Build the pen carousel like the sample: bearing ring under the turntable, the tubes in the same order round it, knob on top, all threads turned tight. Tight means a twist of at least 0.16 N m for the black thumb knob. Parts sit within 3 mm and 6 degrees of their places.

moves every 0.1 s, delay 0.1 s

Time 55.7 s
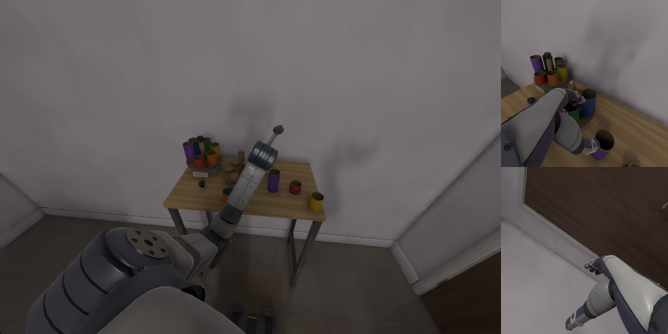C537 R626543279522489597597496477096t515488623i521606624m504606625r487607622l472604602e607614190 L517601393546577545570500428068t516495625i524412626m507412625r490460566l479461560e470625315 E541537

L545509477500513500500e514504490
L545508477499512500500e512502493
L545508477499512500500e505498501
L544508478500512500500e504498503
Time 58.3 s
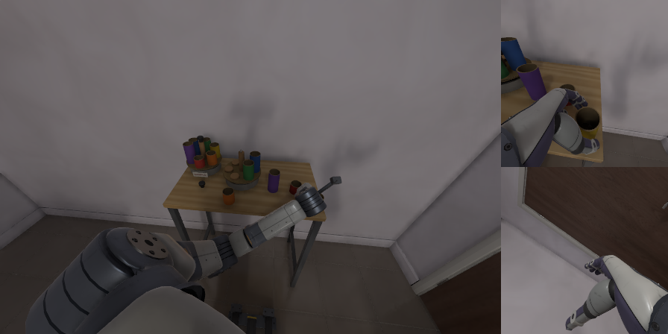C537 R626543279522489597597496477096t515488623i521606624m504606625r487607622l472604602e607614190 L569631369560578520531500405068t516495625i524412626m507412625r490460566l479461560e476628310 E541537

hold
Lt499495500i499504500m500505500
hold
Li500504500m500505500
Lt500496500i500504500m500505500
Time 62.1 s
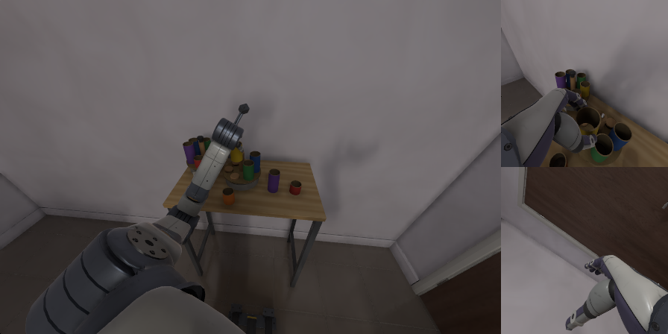C537 R626543279522489597597496477096t515488623i521606624m504606625r487607622l472604602e607614190 L485586399539577550579500439045t514485624i524425625m506425625r490457555l478458551e444614327 E541537

L497547503e488520473
L500540500e490515477
L501529499e494510483
L501516500
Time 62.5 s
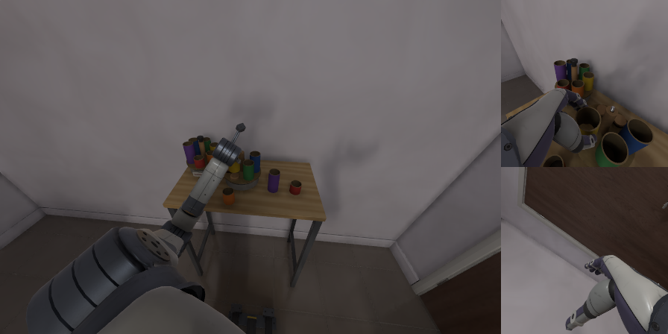C537 R626543279522489597597496477096t515488623i521606624m504606625r487607622l472604602e607614190 L481605403537577551581500441045t514485624i524425625m506425625r490457555l478458551e440622316 E541537

L500507500
hold
hold
hold
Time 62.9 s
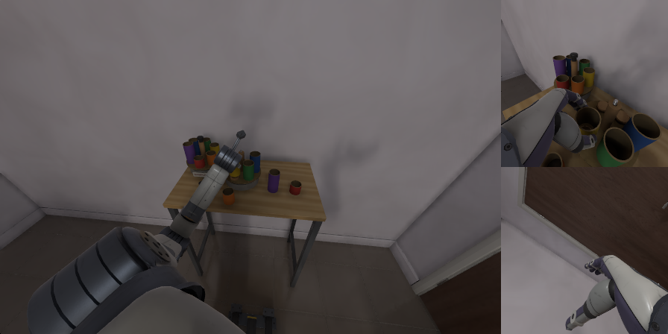C537 R626543279522489597597496477096t515488623i521606624m504606625r487607622l472604602e607614190 L481610403537577551581500441045t514485624i524425625m506425625r490457555l478458551e439624314 E541537

hold
L500504500
L499508500
L498510500
L499510500
L500509500
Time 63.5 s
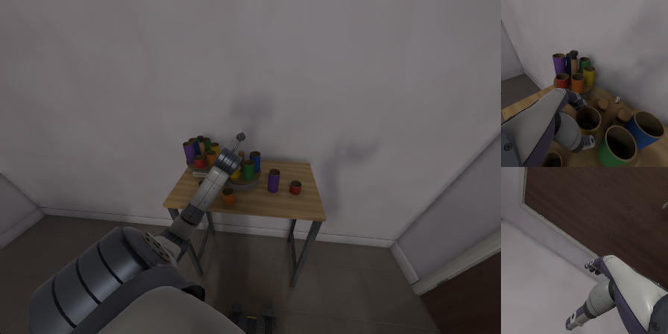C537 R626543279522489597597496477096t515488623i521606624m504606625r487607622l472604602e607614190 L481612403537577551581500441045t514485624i524425625m506425625r490457555l478458551e438624312 E541537

L500508500
L500505500
L500502500
hold
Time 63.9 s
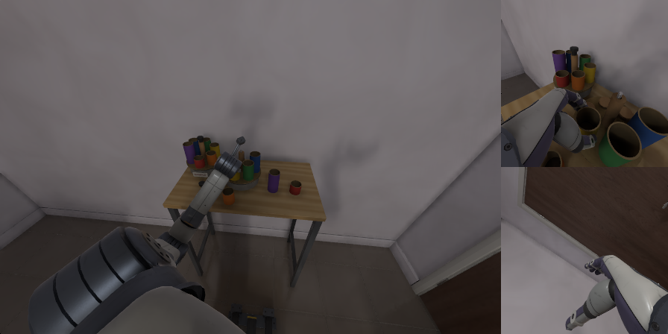C537 R626543279522489597597496477096t515488623i521606624m504606625r487607622l472604602e607614190 L481616403537577551581500441045t514485624i524425625m506425625r490457555l478458551e438626310 E541537

hold
L507500498
L514500495
L520499495
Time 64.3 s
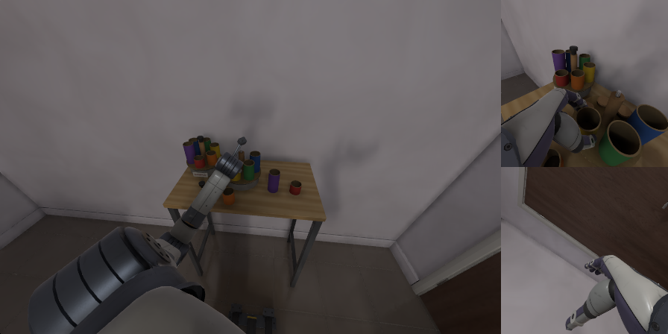C537 R626543279522489597597496477096t515488623i521606624m504606625r487607622l472604602e607614190 L483616402537577551581500441045t514485624i524425625m506425625r490457555l478458551e439626310 E541537

L522499497e513500506
L523500501e514499508
L522501503e516499508
L519500505e515498507
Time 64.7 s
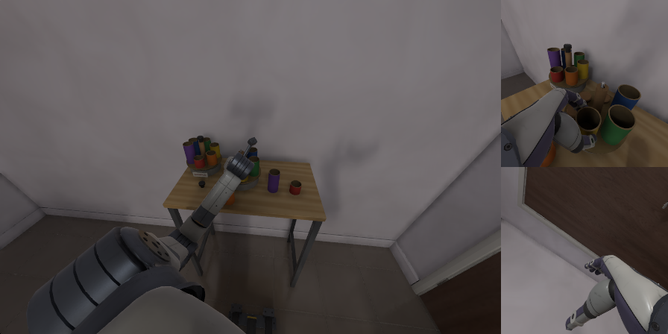C537 R626543279522489597597496477096t515488623i521606624m504606625r487607622l472604602e607614190 L492615401537577551581500441045t514485624i524425625m506425625r490457555l478458551e445626313 E541537

L515500506e512498506
L508500504
hold
hold
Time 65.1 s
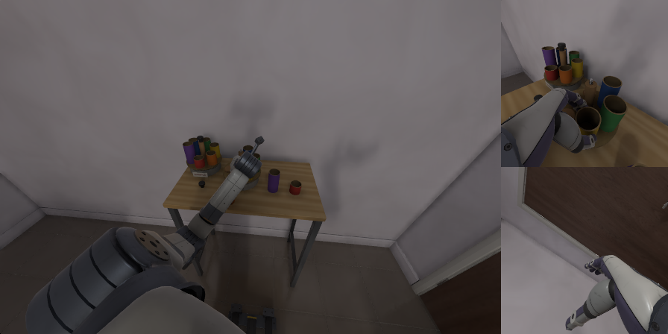C537 R626543279522489597597496477096t515488623i521606624m504606625r487607622l472604602e607614190 L497616403537577551581500441045t514485624i524425625m506425625r490457555l478458551e450625315 E541537

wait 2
Lt501492499i500503499m500504499
Lt501500500i500501500m500501500
L500499500t500502500i500498500m500498500
Lt500504500i500496500m500496500
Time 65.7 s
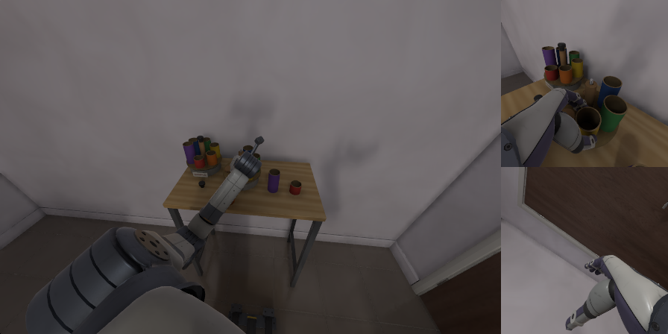C537 R626543279522489597597496477096t515488623i521606624m504606625r487607622l472604602e607614190 L497616403537577551581500441048t515487624i524424625m506424625r490457555l478458551e450625315 E541537

Lt500509500i500488500m500488500r500501502l500501501
Li500489500m500489500r501504504l501502505
Lt500504500i500493500r500501505l500501504
Lm500498500r500501503l501502504
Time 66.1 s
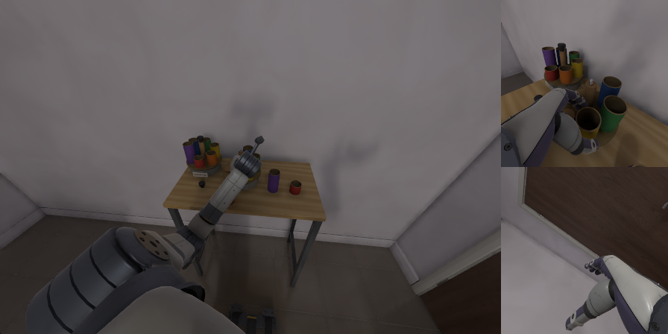C537 R626543279522489597597496477096t515488623i521606624m504606625r487607622l472604602e607614190 L497615403537577551581500441065t515494624i524414625m506414625r490458557l478460552e450625315 E541537

Lr500499504l501501504
Lr500500504l501501504
L500496500
L500488500r500500502
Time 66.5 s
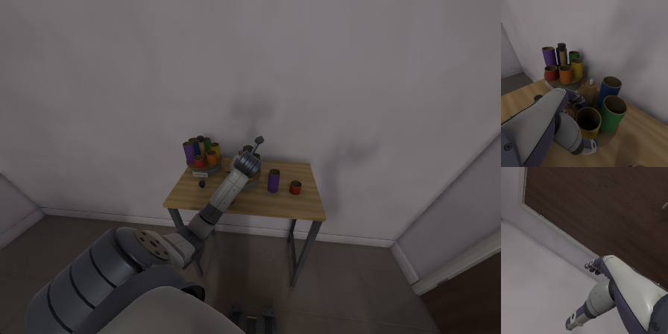C537 R626543279522489597597496477096t515488623i521606624m504606625r487607622l472604602e607614190 L497615403537577551581500441068t515495624i524412625m506412625r490459564l479461558e450625315 E541537

L496482495r500500502
L488481486
L479490476499499501500r500501501
L473506469e473508479
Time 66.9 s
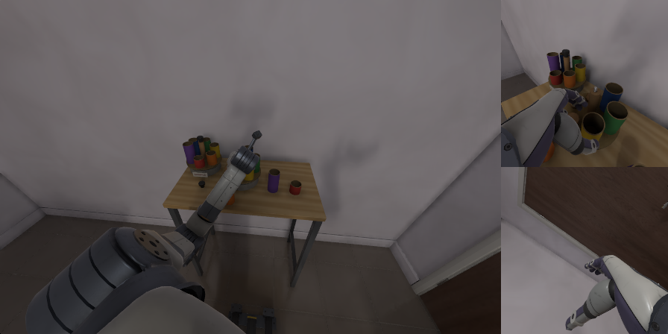C537 R626543279522489597597496477096t515488623i521606624m504606625r487607622l472604602e607614190 L494608399537577551581500441068t515495624i524412625m506412625r490459566l479461559e449624316 E541537

L470517466499500501500
L469521466
L471521467498500501500
L474521469e471506460
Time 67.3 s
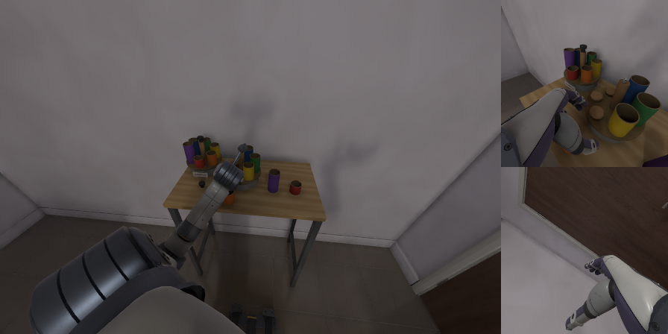C537 R626543279522489597597496477096t515488623i521606624m504606625r487607622l472604602e607614190 L481615384536579550581500441068t515495624i524412625m506412625r490460566l479461559e437629304 E541537

L480519477
L488518488
L496513496
hold
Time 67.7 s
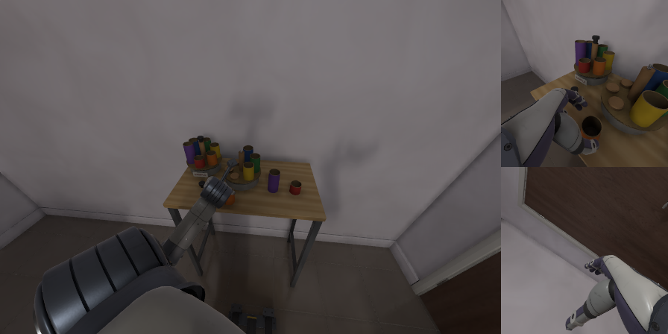C537 R626543279522489597597496477096t515488623i521606624m504606625r487607622l472604602e607614190 L473623376536579549581500441068t515495624i524412625m506412625r490460566l479461559e427631289 E541537

hold
L500500500
hold
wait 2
L502504503
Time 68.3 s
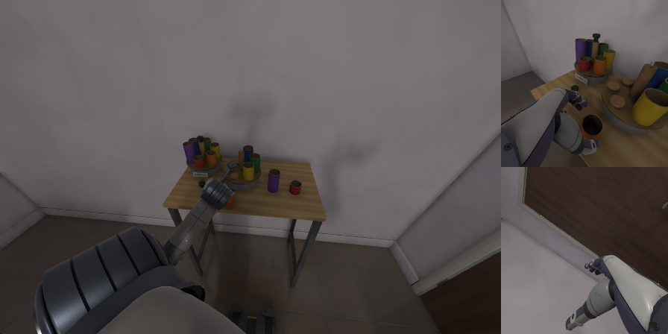C537 R626543279522489597597496477096t515488623i521606624m504606625r487607622l472604602e607614190 L473624376535579549581500442068t515495624i524412625m506412625r490460566l479461559e427631287 E541537

L504510506
L504516507
L504521506499500500500e500501496
L502519503
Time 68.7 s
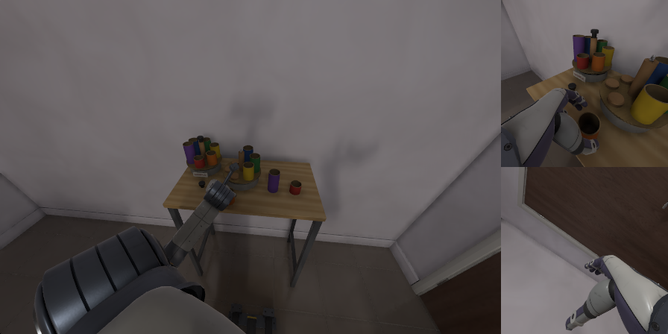C537 R626543279522489597597496477096t515488623i521606624m504606625r487607622l472604602e607614190 L475629378535579549581500442068t515495624i524412625m506412625r490460566l479461559e428632287 E541537

L500513501
L500507500
hold
hold
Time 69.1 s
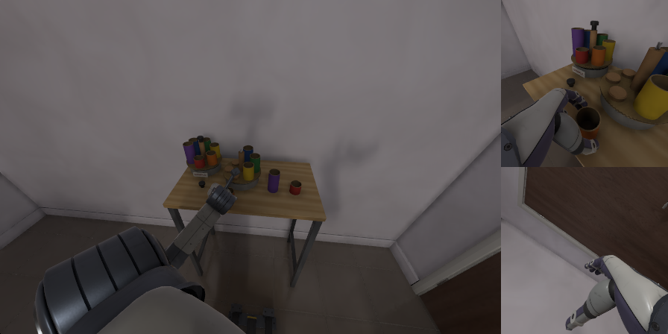C537 R626543279522489597597496477096t515488623i521606624m504606625r487607622l472604602e607614190 L475634379535580549581500442068t515495624i524412625m506412625r490460566l479461559e428632285 E541537

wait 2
Lt500495500i500505500m500505500
hold
Lt500495500i500505500m500505500
Lt500495500i500505500m500505500
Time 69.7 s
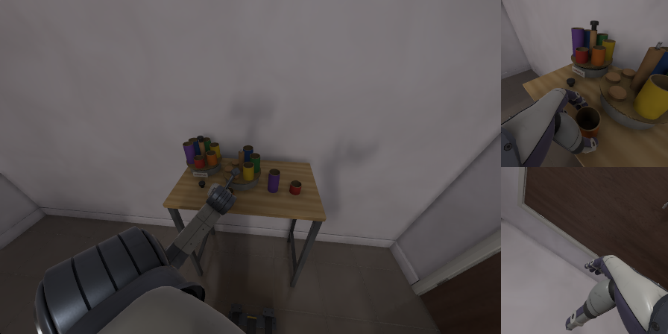C537 R626543279522489597597496477096t515488623i521606624m504606625r487607622l472604602e607614190 L475634379535580549581500442059t515491624i524417625m506416625r490460566l479461559e428632285 E541537

Lt500495500i500505500m500505500
Lt500496500i500505500m500505500
Lt500496500i500505500m500505500
Lt500501500i500505500m500505500
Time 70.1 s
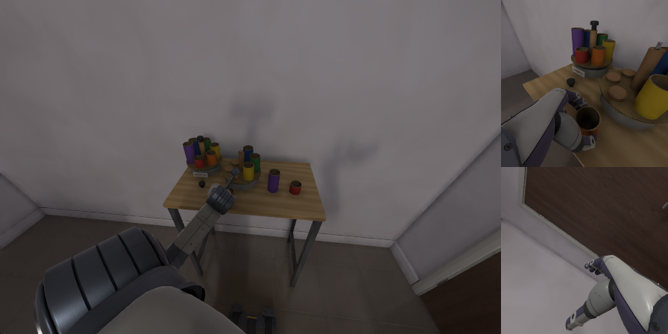C537 R626543279522489597597496477096t515488623i521606624m504606625r487607622l472604602e607614190 L475634379535580549581500442049t515486624i524422625m506422626r490460566l479461559e428632285 E541537

Lt500498500i500501500m500501500
Lt501491499i500502499m500502499r500500499l500499499
Lt501485498i499504499m500504498r500500497l500500498
Lt501484498i499506499m500506498l501500497
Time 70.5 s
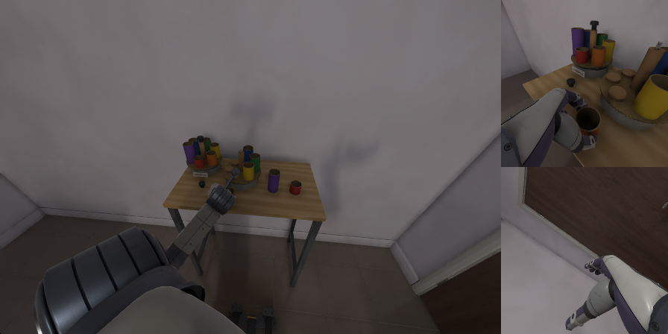C537 R626543279522489597597496477096t515488623i521606624m504606625r487607622l472604602e607614190 L475634379535580549581500442047t515485624i524424625m506423625r490460565l479461558e428632285 E541537

L500495500i499508499m500508498r500500497l501499497
L500486500r500500497l501499497
L500473502500501500500r500500497
L501461506r500500497l500500498e504493529
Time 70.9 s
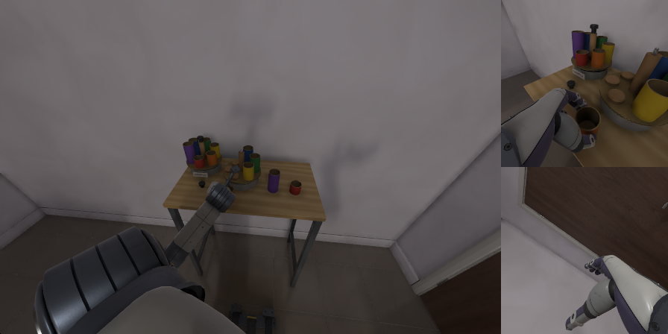C537 R626543279522489597597496477096t515488623i521606624m504606625r487607622l472604602e607614190 L475630379536580549581500441045t515484624i524424625m506424625r490460561l479460555e428632286 E541537

L504457516500504500500e505489539
L506462531500508500500r500499497l500500498e506485543
L508472542500510500500e506483541
L509483546500511500500
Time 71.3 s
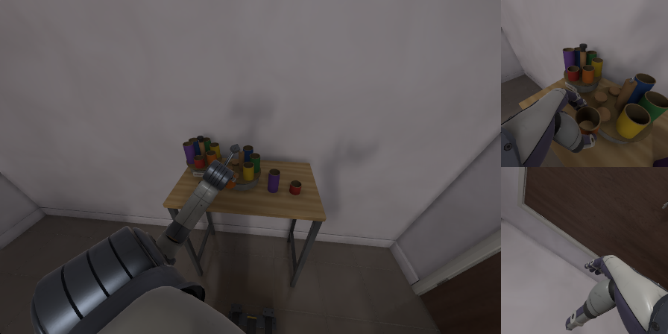C537 R626543279522489597597496477096t515488623i521606624m504606625r487607622l472604602e607614190 L477613388539580546576500435045t515484624i524424625m506424625r491459558l479460552e430628301 E541537

L508495539500510500500r499499499l500499499
L505504525501507500500
L503507512
L501505504500501500500t500485498r500499499l500499499
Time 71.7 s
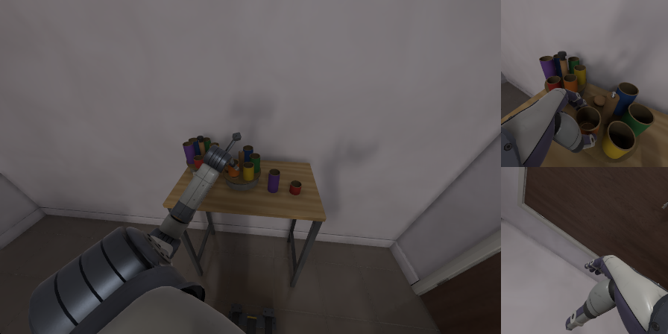C537 R626543279522489597597496477096t515488623i521606624m504606625r487607622l472604602e607614189 L480612402544580540567500426045t515484624i524424625m506424625r490459557l479459551e432622312 E541537

hold
hold
L500500500501500500500
hold
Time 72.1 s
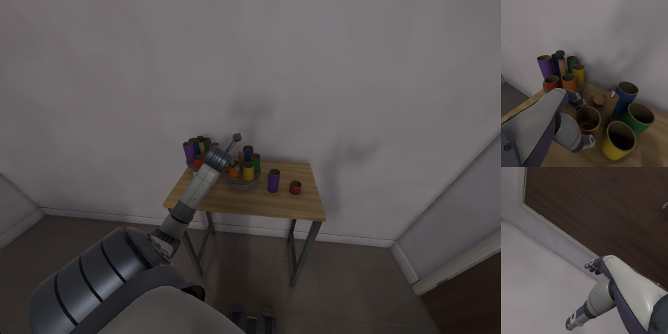C537 R626543279522489597597496477096t515488623i521606624m504606625r487607622l472604602e607614190 L480613403545580540567500426045t514484624i524424625m506424625r490458556l478458551e432622312 E541537

hold
L500504500
L500509500
L500511500
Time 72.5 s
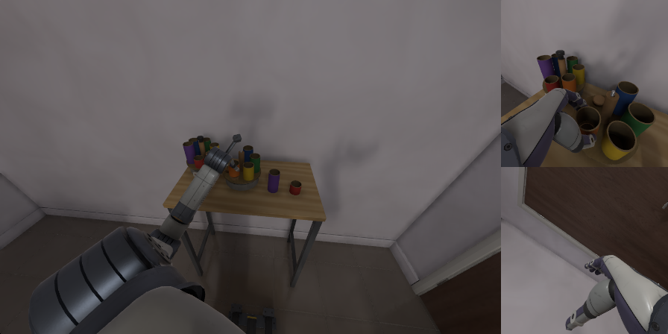C537 R626543279522489597597496477096t515488623i521606624m504606625r487607622l472604602e607614190 L481614403545580541567500426045t514484624i524424625m506424625r490458556l478458551e432623311 E541537

L500511500
L500510500
L500508500
L500504500
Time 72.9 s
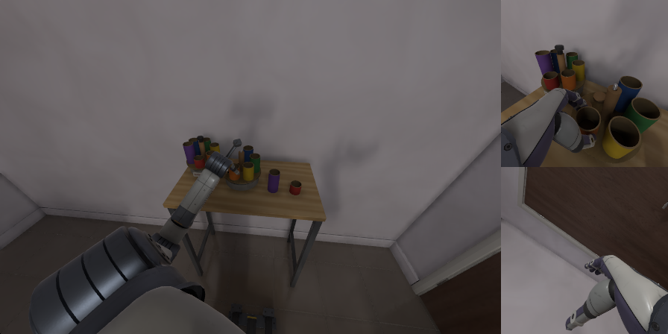C537 R626543279522489597597496477096t515488623i521606624m504606625r487607622l472604602e607614190 L481618403545580541567500426045t514484624i524424625m506424625r490458556l478458551e432624309 E541537

hold
hold
L507500497
L515500495e506501503
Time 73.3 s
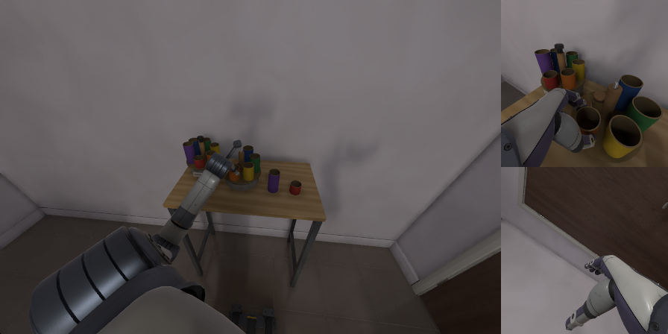C537 R626543279522489597597496477096t515488623i521606624m504606625r487607622l472604602e607614190 L481619403545580541567500426045t514484624i524424625m506424625r490458556l478458551e432625308 E541537

L521500495e510501506
L523500497e514501507
L521500500
L517500502
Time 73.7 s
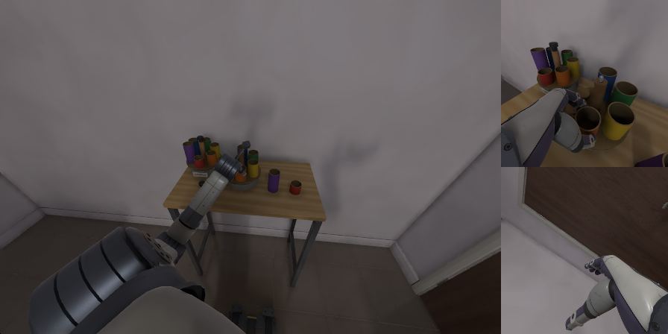C537 R626543279522489597597496477096t515488623i521606624m504606625r487607622l472604602e607614190 L490619401545580541567500426045t514484624i524424625m506424625r490458556l478458551e436625310 E541537

L509500501t502485498r500499500
L503500500
hold
hold
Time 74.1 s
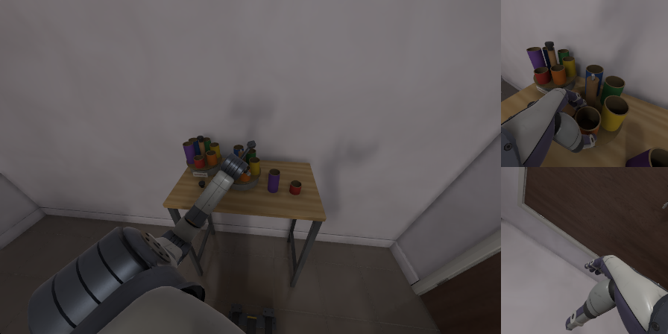C537 R626543279522489597597496477096t515488623i521606624m504606625r487607622l472604602e607614190 L493619401544580541567500426045t515484624i524424625m506424625r490457556l478458551e440625311 E541537

Lt501489498i500506499m500505499
Lt500496500i500502500m500502500
Lt500501500i500499500m500499500
Lt500503500i500497500m500497500
Lt500504500i500495500m500495500
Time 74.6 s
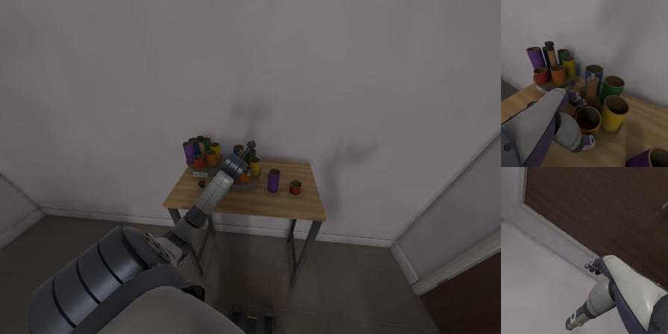C537 R626543279522489597597496477096t515488623i521606624m504606625r487607622l472604602e607614190 L493619401545580541567500426047t515486624i524424625m507424625r490457556l478458551e440625311 E541537

Lt500510500i500489500m500489500r500502503l500501504
Lt500507500i500491500m500491500r500503504l500501503
Lr500502506l501502505
Ll500500503
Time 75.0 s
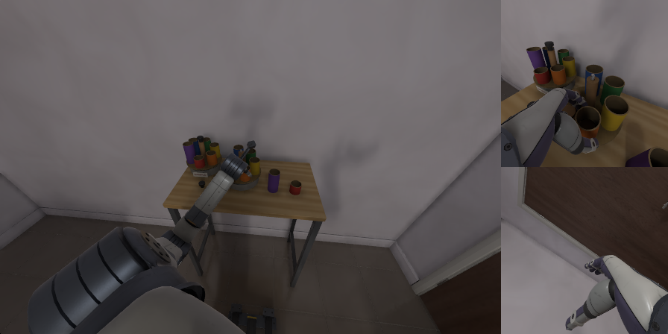C537 R626543279522489597597496477096t515488623i521606624m504606625r487607622l472604602e607614190 L493619401545580541567500426066t515494624i524413625m507413625r490459559l478459553e440625311 E541537

Ll500500503
Lr500500502l500500502
Lr500500502
L500498500r500500502l500500501
L500490500r500500502l500500501
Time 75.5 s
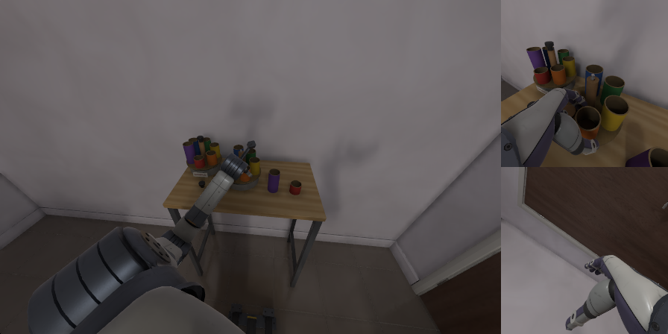C537 R626543279522489597597496477096t515488623i521606624m504606625r487607622l472604602e607614190 L493619401545580541567500426068t515495624i524412625m507412625r490460564l478460558e440625311 E541537

L500479500
L501465500
L506458500l501501501e510484525
L523469498
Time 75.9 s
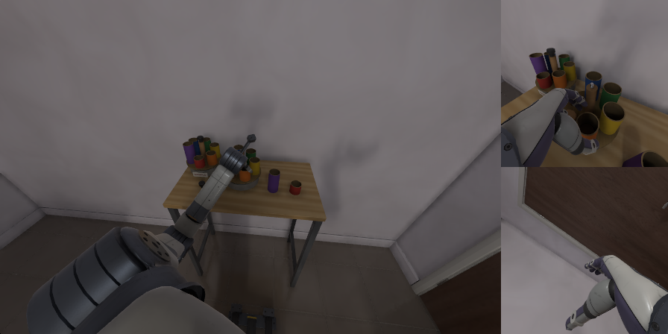C537 R626543279522489597597496477096t515488623i521606624m504606625r487607622l472604602e607614190 L493610401545580541567500426068t515495624i524412625m507412625r490460566l478460558e442623316 E541537

L541486496500500499500
L551501494
L555508493501500499500
L555512493e535502500
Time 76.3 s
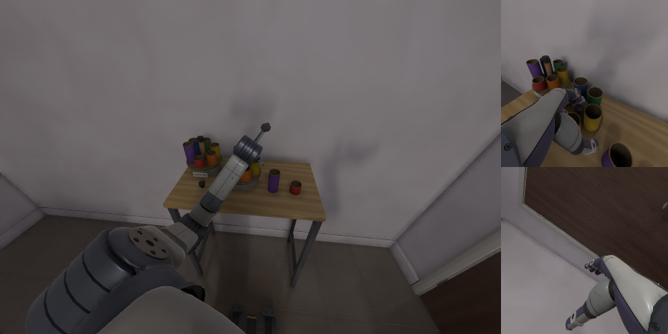C537 R626543279522489597597496477096t515488623i521606624m504606625r487607622l472604602e607614190 L508602400545579541567500426068t515495624i524412625m507412625r490460566l479461559e454620323 E541537

L554512494501500499500e534500500
L554512494501500499500
L554513494501500499500
L553514494501500499500
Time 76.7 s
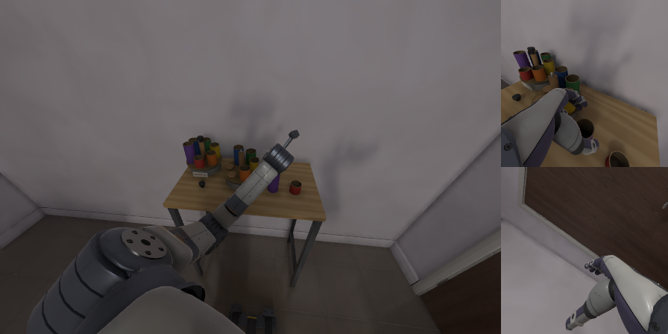C537 R626543279522489597597496477096t515488623i521606624m504606625r487607622l472604602e607614190 L532607397546578542567500426068t515495624i524412625m507412625r490460566l479461559e470620323 E541537

L550518494501500498500
L536529495e517502491
L519539497
L506536499
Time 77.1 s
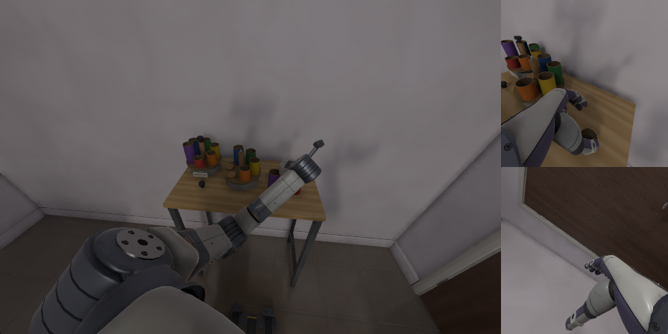C537 R626543279522489597597496477096t515488623i521606624m504606625r487607622l472604602e607614190 L552616395547577543567500426068t515495624i524412625m507412625r490460566l479461559e483619319 E541537

L501524500
L499511500
L499504500
hold
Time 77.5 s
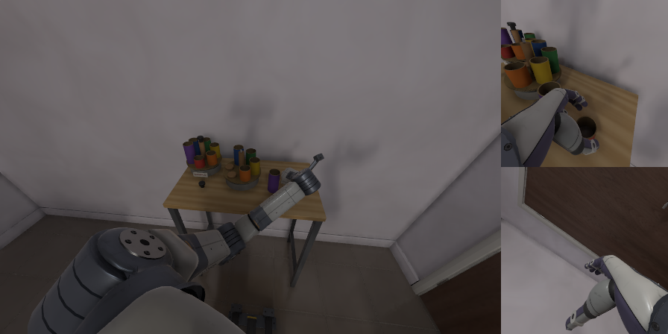C537 R626543279522489597597496477096t515488623i521606624m504606625r487607622l472604602e607614190 L554627394547577543567500426068t515495624i524412625m507412625r490460566l479461559e482622316 E541537

hold
hold
hold
L500509500
L500518500
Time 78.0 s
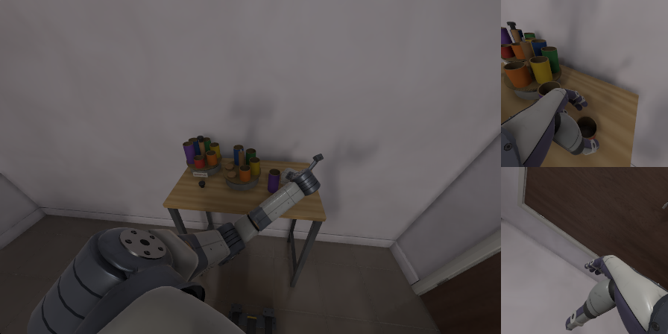C537 R626543279522489597597496477096t515488623i521606624m504606625r487607622l472604602e607614190 L554627394548577543567500426068t515495624i524412625m507412625r490460566l479461559e481622316 E541537

L500523500
L500519500
L500512500
hold
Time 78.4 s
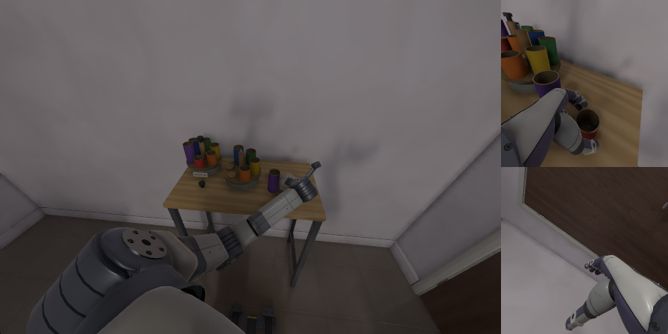C537 R626543279522489597597496477096t515488623i521606624m504606625r487607622l472604602e607614190 L554636394547577543567500426068t515495624i524412625m507412625r490460566l479461559e480624314 E541537

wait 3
Lt500495500i500506500m500505500
hold
Lt500495500i500506500m500505500
Lt500495500i500505500m500505500
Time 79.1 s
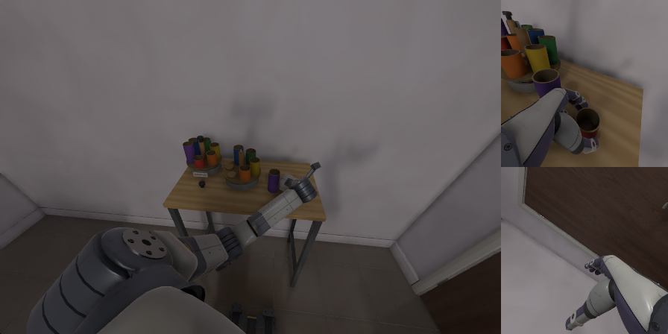C537 R626543279522489597597496477096t515488623i521606624m504606625r487607622l472604602e607614190 L554636394547577543567500426060t515491624i524417625m507416625r490460566l479461559e480624313 E541537

Li500505500m500505500
Lt500496500i500505500m500505500
Lt500496500i500505500m500505500
Lt500501500i500505500m500505500
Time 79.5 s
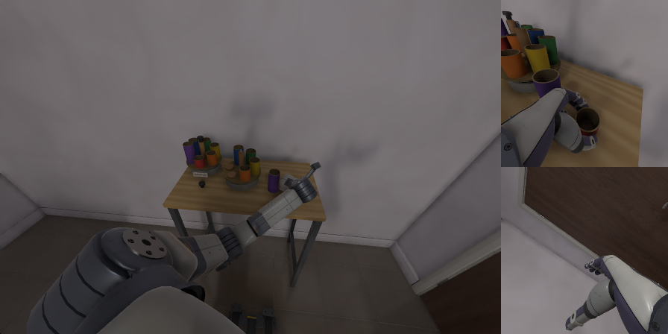C537 R626543279522489597597496477096t515488623i521606624m504606625r487607622l472604602e607614190 L554636394547577543567500426050t515487624i524423625m507422625r490460566l479461559e480624313 E541537

Lt500499500i499500500m500501500
Lt501492499i499501499m500502499r500500499l500500499
Lt501485499i499503500m500503499r500500497l500500497
Lt501484498i500506499m500506498l501500497
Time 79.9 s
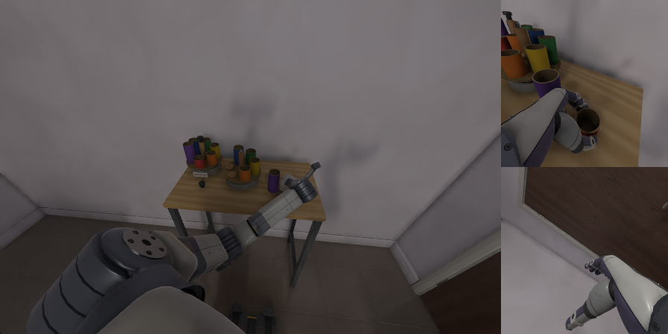C537 R626543279522489597597496477096t515488623i521606624m504606625r487607622l472604602e607614190 L554636394547577543567500426048t515487624i523424625m507424625r490460566l479461559e480624313 E541537

L500496500t500486498i500507499r500500497
L500487500t500486498i499510499m499509498r500500497l501499498e500496506
L500473500i499509499l500500498
L500460500r500500497l500500498
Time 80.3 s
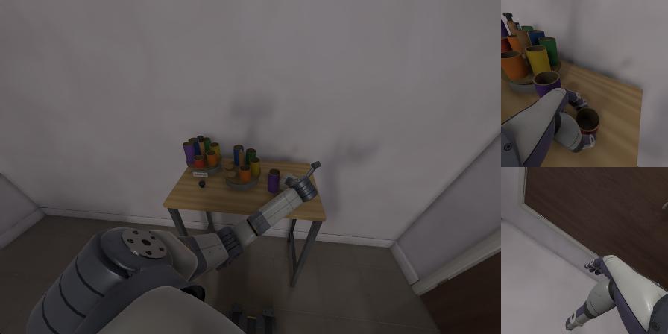C537 R626543279522489597597496477096t515488623i521606624m504606625r487607622l472604602e607614190 L554635394547577543567500426045t515484624i524424625m507424625r490460562l479461556e480624314 E541537

L497451500t501485498r500500497l500500498
L492447501
L482451503r500499498l500499498e497487517
L469459505
